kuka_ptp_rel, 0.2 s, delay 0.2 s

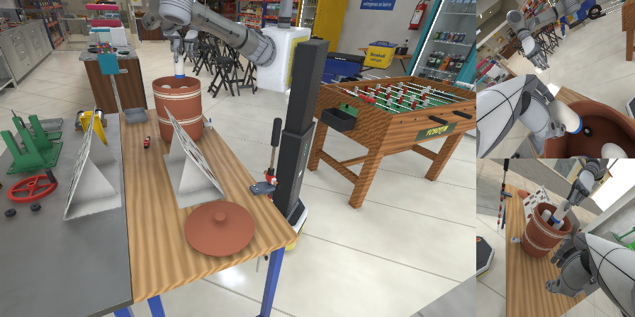R joints 81 32 -55 61 -69 84 119, 645 18 1189, 0 0 -100, -27 96 0, 36, tips 14 25 134, 25 77 136, 6 77 136, -11 43 71. L joints 119 96 -122 112 -47 46 138, 505 284 1225, 0 0 -100, -51 86 0, 28, tips 14 -20 134, 16 -81 135, 7 -49 68, -11 -46 60. Torso joints 811. Base. Camera -479 1245 1481, 44 -72 -54, -84 -54 4

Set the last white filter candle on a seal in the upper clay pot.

R: PTP_REL {A1 0.01, A2 -0.05, A3 -0.02, A4 -0.11, A5 0.01, A6 0.02, A7 -0.06}
R: GRIP(36.2)
L: PTP_REL {A1 -3.54, A2 -0.80, A3 0.38, A4 -0.07, A5 1.88, A6 -1.22, A7 -5.78}
L: GRIP(13.1)
